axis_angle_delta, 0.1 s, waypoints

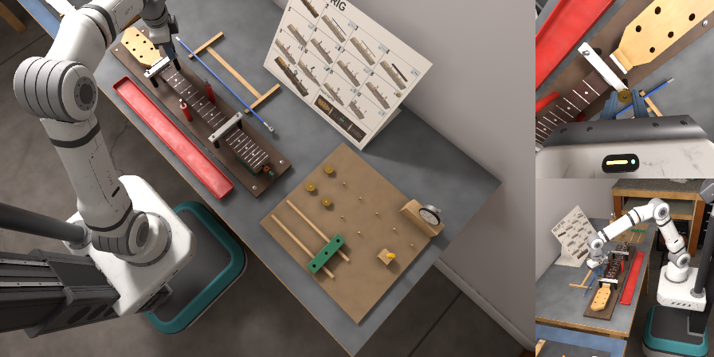R 494 322 93, 0 0 -100, 57 82 0, 25. Camera 251 -363 891, 20 23 -95, 72 -70 -2

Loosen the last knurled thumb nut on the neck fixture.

position: 0.0 0.0 0.0; rotation: 0.00 0.00 1.00 19.2; gripper: 0.0
